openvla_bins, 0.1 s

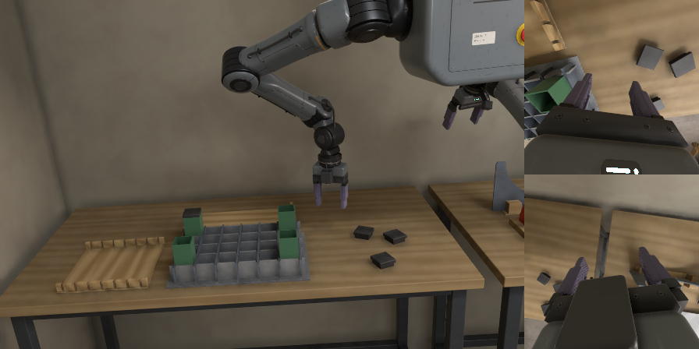R 640 -170 1642, -4 71 71, 95 -20 25, 94. L 208 84 1534, 7 93 35, 91 8 -40, 68. Base. Camera 742, -8 -94 -34

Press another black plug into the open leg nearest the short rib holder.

128 128 128 128 128 128 255 145 133 130 128 132 129 183 128 128 128
